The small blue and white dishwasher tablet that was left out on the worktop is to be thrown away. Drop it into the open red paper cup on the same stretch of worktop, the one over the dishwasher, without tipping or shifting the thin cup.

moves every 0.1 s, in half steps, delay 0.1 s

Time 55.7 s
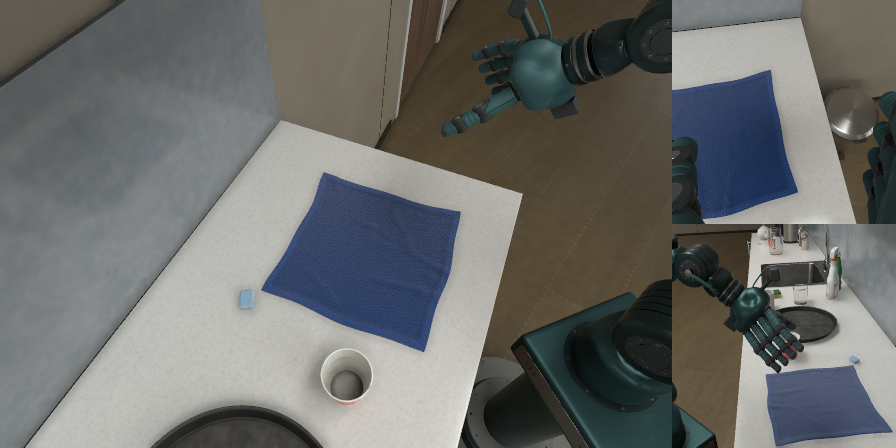C556 R554603383440569542555497583126t500424645i535574647m512574647r488574647l465574647

hold
Ri500503499l500503499
Ri500511495l500511495
Ri500517491l500517491
Ri500519489l500519489
Ri500516489l500516489
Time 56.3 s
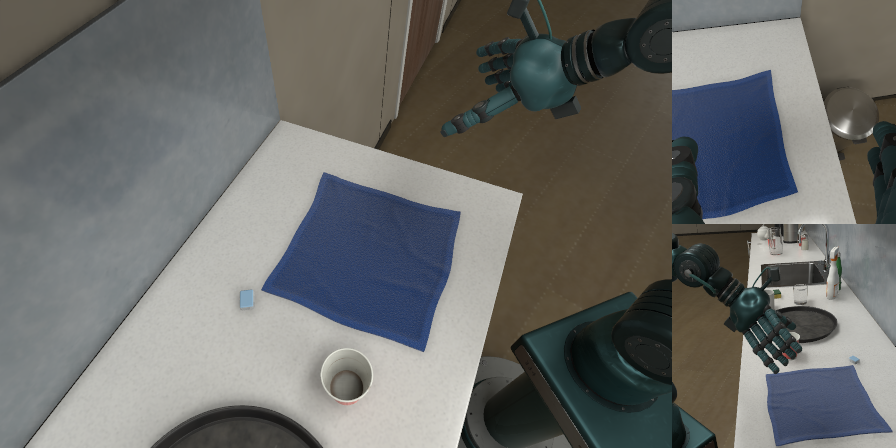C556 R554603383440569542555497583126t500424645i535589639m512574647r488574647l465589639

Ri500512491l500512491
Ri500508493l500508493
Ri500505496l500505496
hold
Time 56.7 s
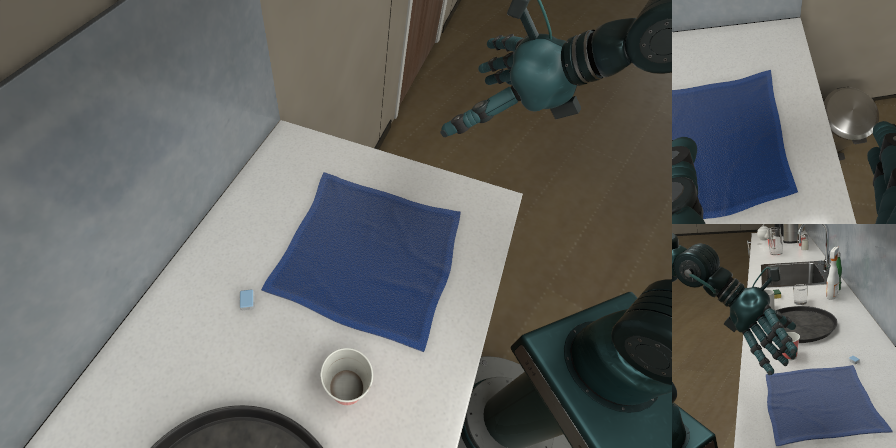C556 R554603383440569542555497583126t500424644i535602630m512574647r488574647l465602630

R494500494500496500500t500504500m500496500r500496500
R486498481501492498500t500507500m500493500r500493500
R477498470504488498500t500510500m500491500r500491500
R471498461504484498500t500510500m500490500r500490500
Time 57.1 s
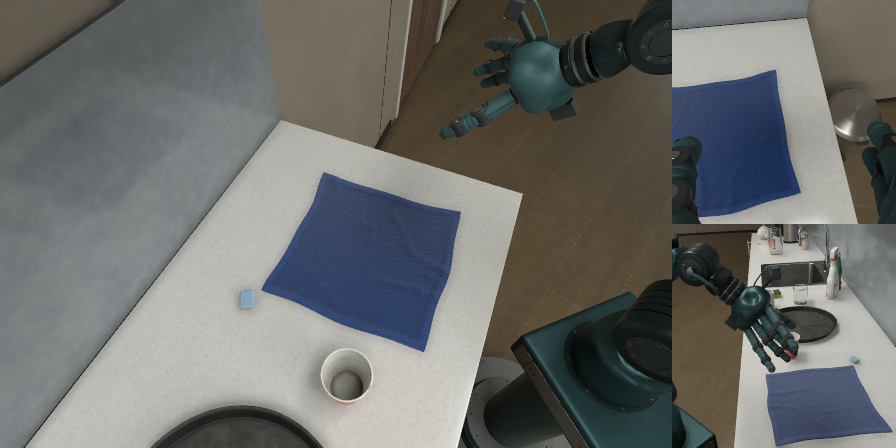C556 R551603379439569540551495586118t500430645i535603629m512566647r488566647l465603629

R470498456503482499500t500509499m500490499r500490499
R471498454503480499500t500508499m500489499r500489499
R475498459503482499500t500507500m500490500r500490500
R480498469503486499500t500507499m500495500r500495500
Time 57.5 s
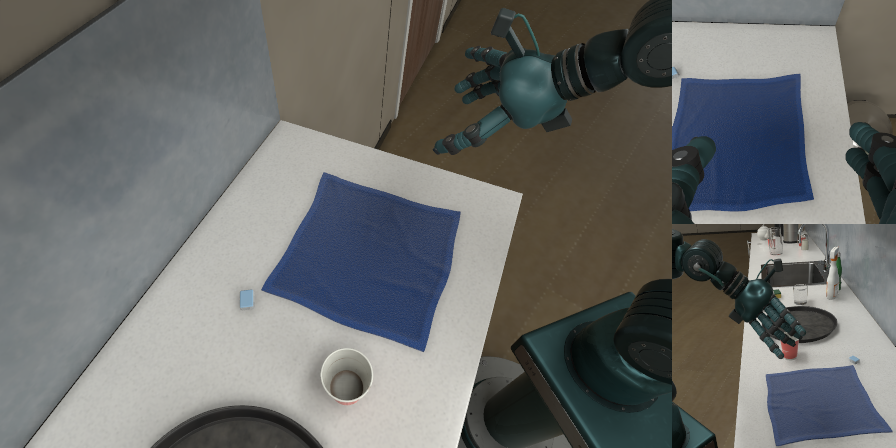C556 R545603370435568533539493592096t500440645i535603629m512553646r488553646l465603629

R487498479503492499500t500507499m500494500r500494500
Rt500508499
Rt500501500m500498500r500498500
Rt500505501i500497503m500493500r500493500l500497503
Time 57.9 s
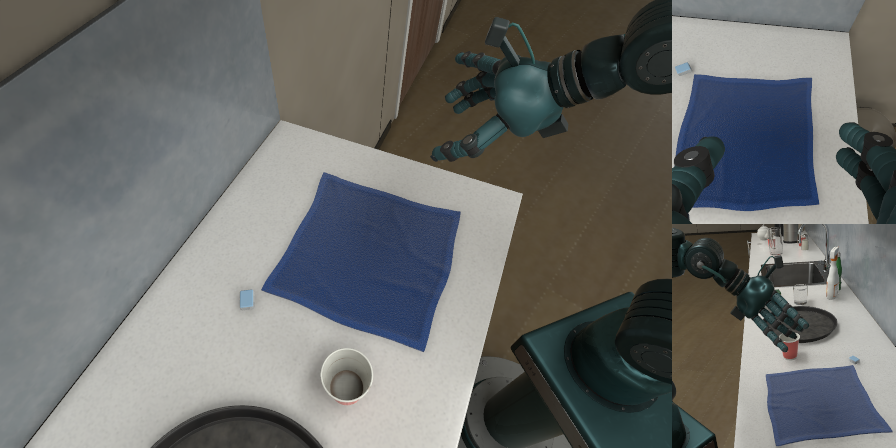C556 R543602368434568532535491593084t500446644i535603629m512548646r488548646l465603629

Rt500499500i500499500m500499500r500499500l500499500
Rt500504500
R499500497500498500500i500501499l500501499
R497502493501494498500t500504499i500502498l500502498
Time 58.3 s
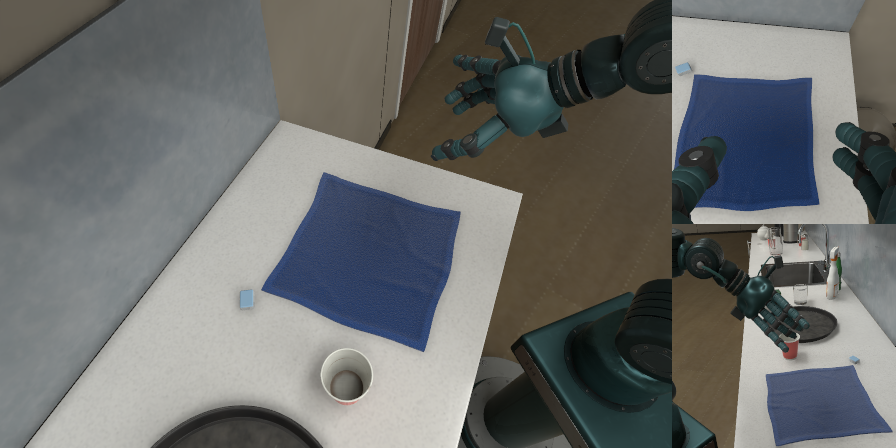C556 R543602367434568531535491593081t500447645i535599632m512546646r488546646l465599632

R493504488504492498500t500503500
R491506482505488496500i500504496l500504496
R489506473506484494500i500503497l500503497
R488508468508480491500t500501500i500503498l500503498
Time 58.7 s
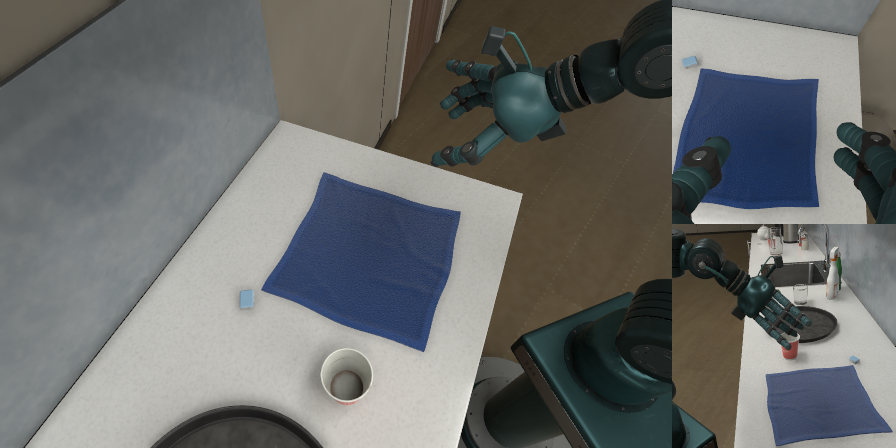C556 R541603363433569528526487596079t500450644i535599632m512547646r488547646l465599632

R487510462510476492500
R484512456513472492500i500504496l500504496
R483514450514468490500i500502498l500502498
R484516446515464488500
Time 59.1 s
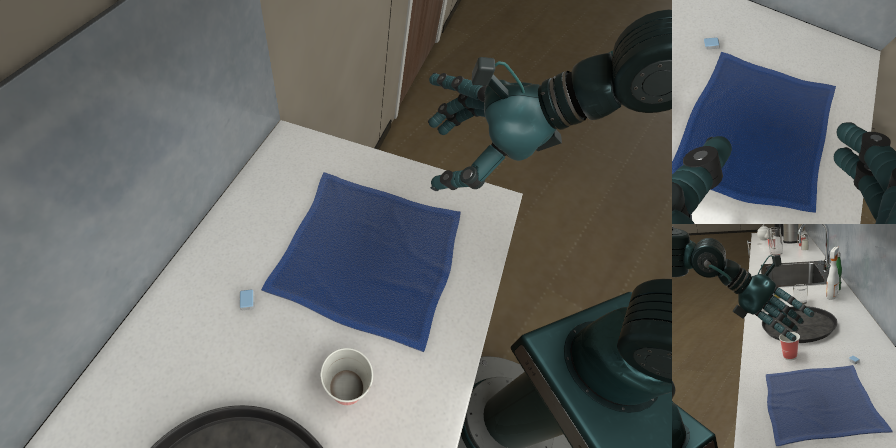C556 R538606354433571521506477597078t500450644i535602630m512547646r488547646l465602630

R484516441517462490500
R485514437516460491500
R486512442516466494500
R487508462516480498500
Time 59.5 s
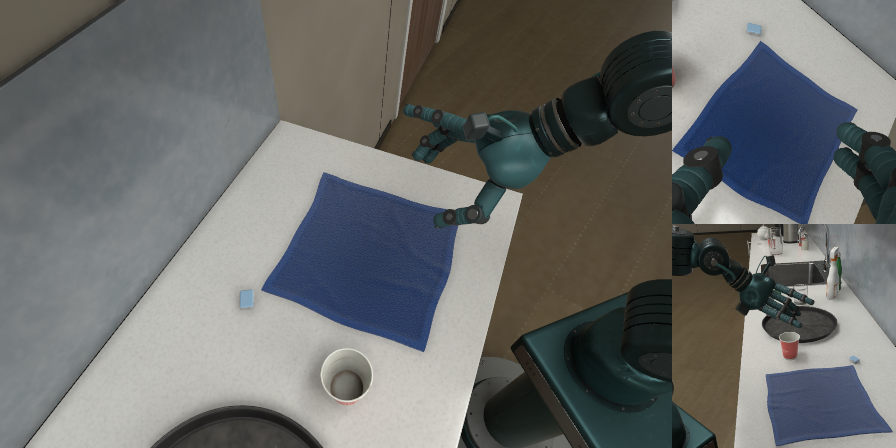C556 R534609342434574512478466591078t500450644i535602629m512547646r488547646l465602629

R488500482512494503500
R488492499511506509500
R490486508510512514500
R491482511512514515500
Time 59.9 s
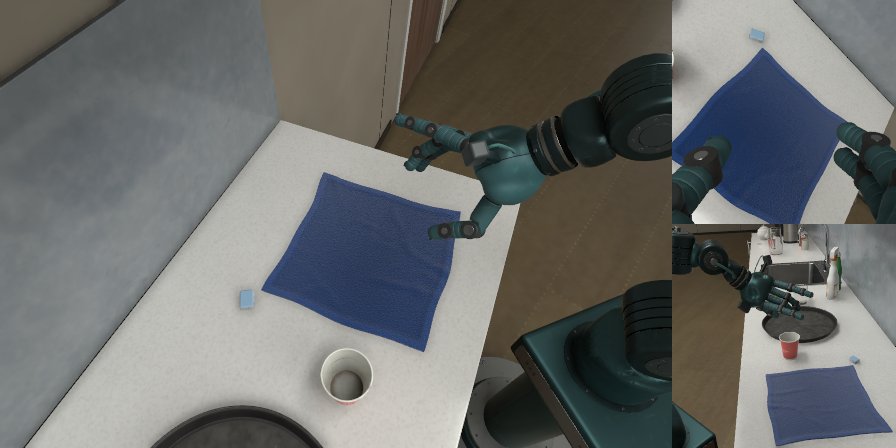C556 R532608340430569519481457588078t500450644i535602629m512547646r488547646l465602629

R492480512514514514500
R497480512516514516500
R498484521519514515500
R492502540528514512500
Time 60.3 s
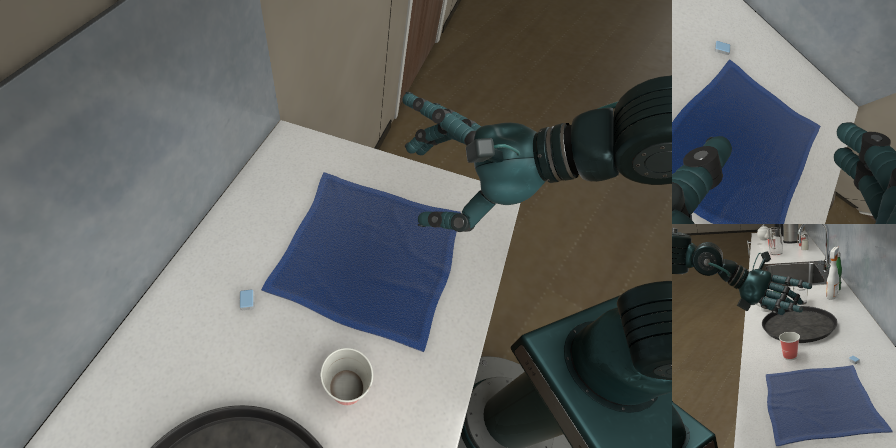C556 R531603344426558533495446584078t500450644i535602629m512547646r488547646l465602629

R485530562541514503500
R483546573553512497500
R483546568557508490500
R468544544546502490500
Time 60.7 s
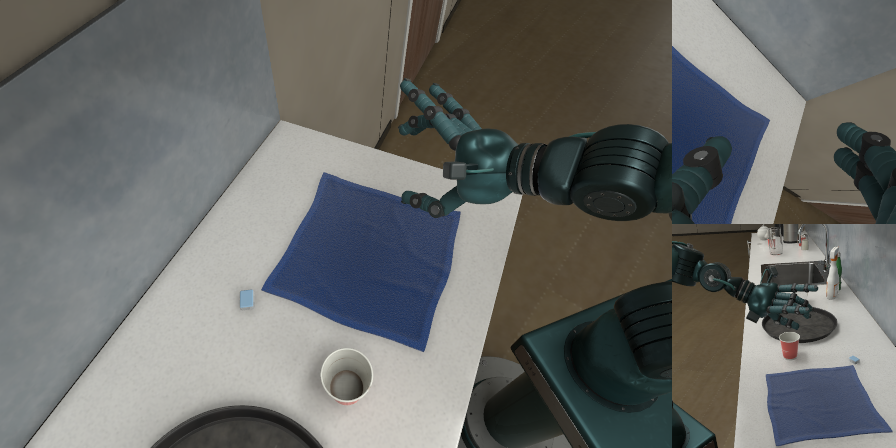C556 R528611358430543556500420561078t500450644i535602629m512547646r488547646l465602629

R437550508517496492500
R409558478489492495500
R397562463473492497500
R397566460468490498500
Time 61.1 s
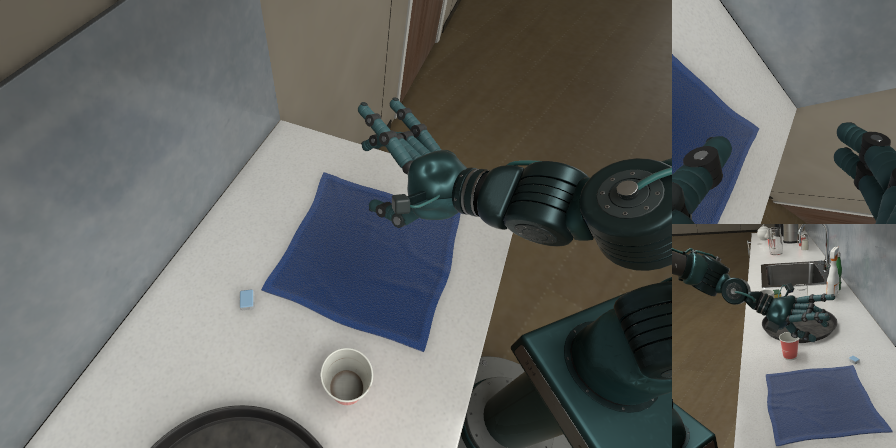C556 R511622356429546553494421561078t500450644i535602629m512547646r488547646l465602629

R402564459466490497500
R410562461466490497500
R415562462469490496500
R421560467469492496500
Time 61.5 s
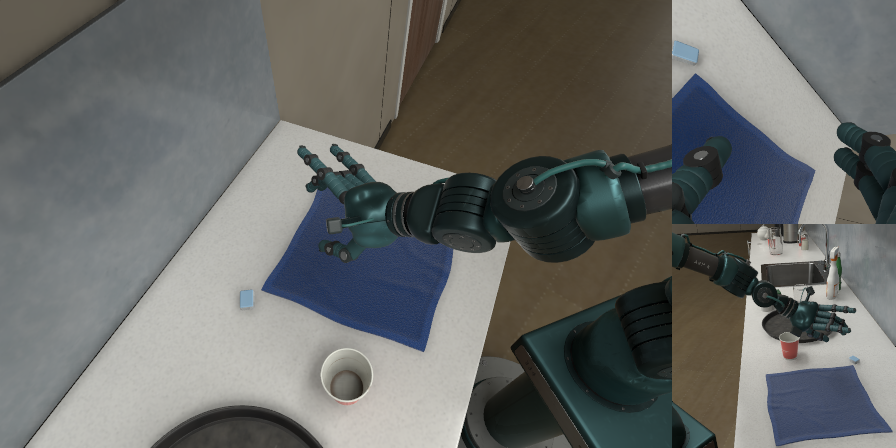C556 R491636347428559536487437577078t500450644i535602629m512547646r488547646l465602629

R427556468469492496500
R434554473471492497500
R440550474473492497500
R446546476476494496500
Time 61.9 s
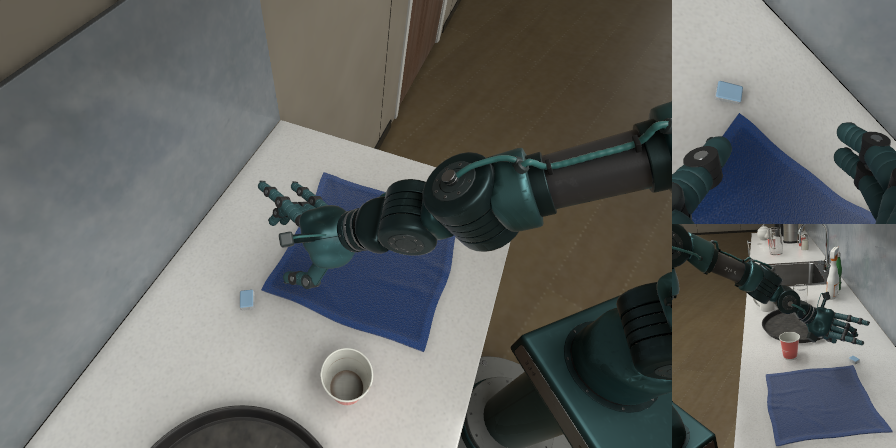C556 R476648341428567519482455587078t500450644i535602629m512547646r488547646l465602629

R452542478478494497500
R459540482479494498500
R464536485481494497500
R468532486482496498500
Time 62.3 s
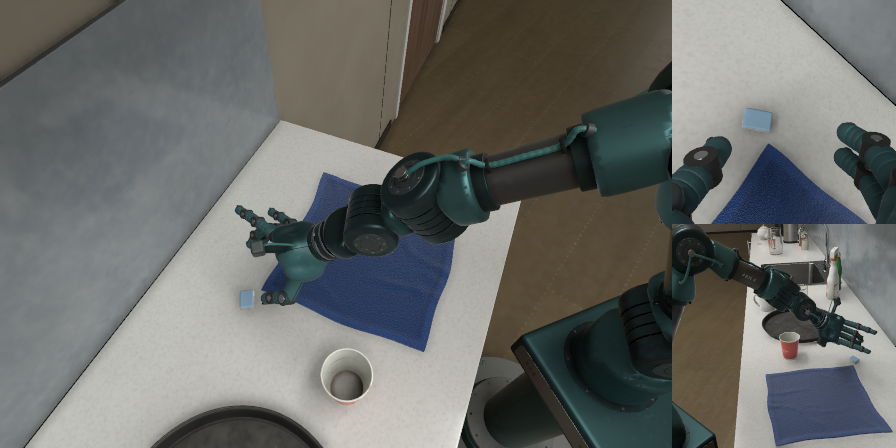C556 R467657337429570506477469592078t500450644i535602629m512547646r488547646l465602629

R475526488484496499500
R478522490487496498500
R483520493489498498500
R484516494493498500500
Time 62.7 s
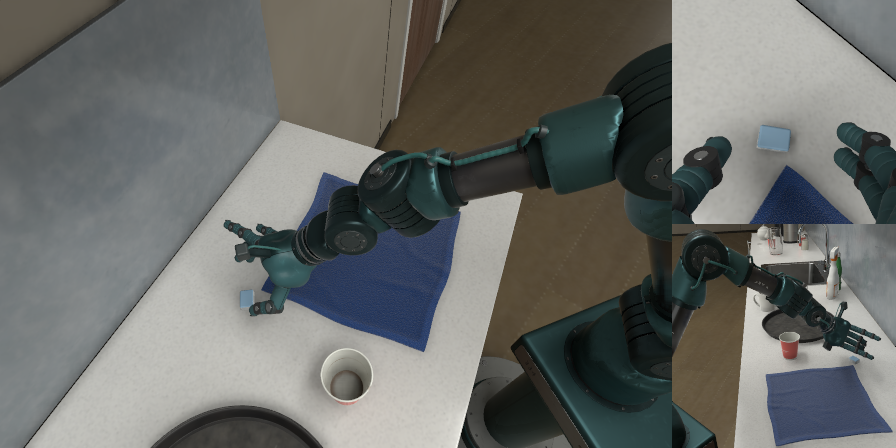C556 R462662334430572497475479594078t500450644i535602629m512547646r488547646l465602629

R491512496496498499500
R495508497496498499500
hold
hold
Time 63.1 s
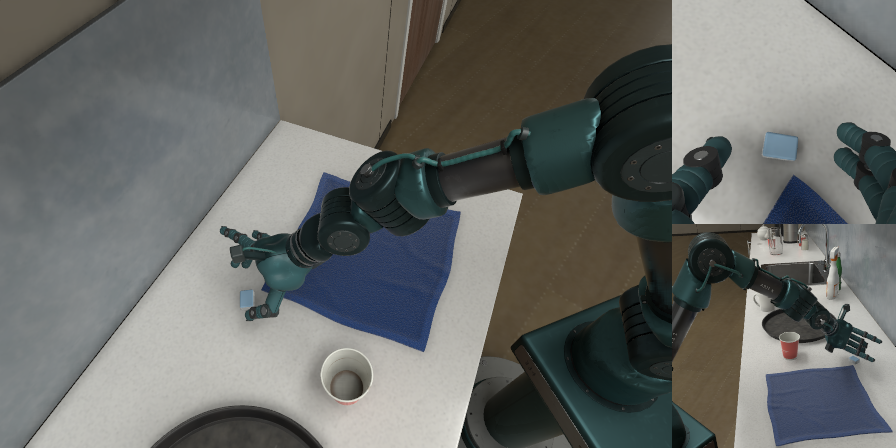C556 R461664333430572494474482595078t500450644i535602629m512547646r488547646l465602629

hold
Rm500499500r500499500
R497502501t500504500m500496500r500496500
R496506502t500507500m500492500r500492500
R494508501t500510500m500490500r500490500
R494508501500502500500t500510500m500495500r500495500
